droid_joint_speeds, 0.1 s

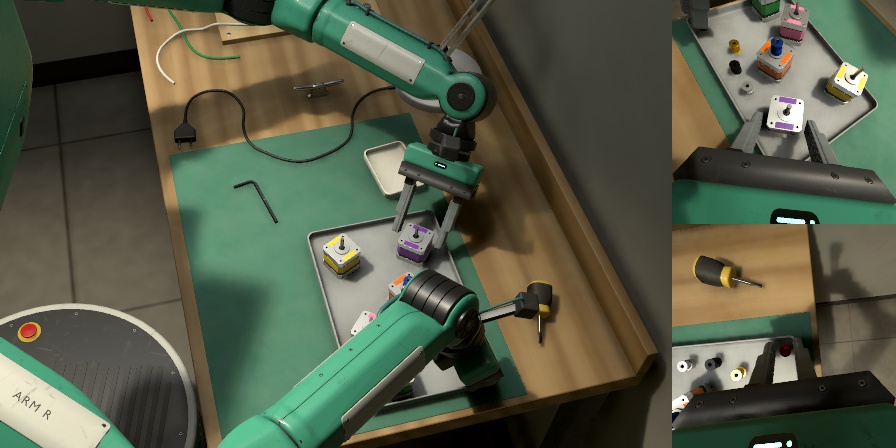R joints 71 28 -83 77 -119 62 32, 758 -129 31, 40 15 -91, 34 -94 0, 25. L joints 65 24 -70 61 108 -81 -86, 675 85 36, -28 -61 -74, -91 41 0, 57. Torso joints 623. Base. Camera 568 -699 1087, -1 60 -80, 100 4 1

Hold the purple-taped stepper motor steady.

[0.00, 0.00, 0.00, 0.00, 0.00, 0.00, 0.00, 0.90, 0.00, 0.00, 0.00, 0.00, 0.00, 0.00, 0.00, 0.67, 0.000, 0.000, 0.000, 0.00]
